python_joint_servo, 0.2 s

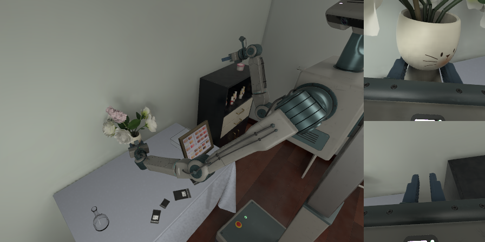R joints 40 -9 114 -3 -90 -4, 713 -178 1341, 90 8 -43, 8 -100 -2, 18. L joints 31 25 36 -55 37 69, 784 496 931, 95 -25 -16, -26 -97 0, 53. Torso joints 916. Camera -69 803 1715, 64 -50 -58, -62 -78 0
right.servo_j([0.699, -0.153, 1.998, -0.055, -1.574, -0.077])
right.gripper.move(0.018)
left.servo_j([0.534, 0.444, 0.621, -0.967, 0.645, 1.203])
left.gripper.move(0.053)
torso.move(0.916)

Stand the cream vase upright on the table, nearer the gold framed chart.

right.servo_j([0.690, -0.150, 2.000, -0.052, -1.567, -0.077])
left.servo_j([0.540, 0.442, 0.605, -0.956, 0.651, 1.185])
left.gripper.move(0.043)
torso.move(0.906)
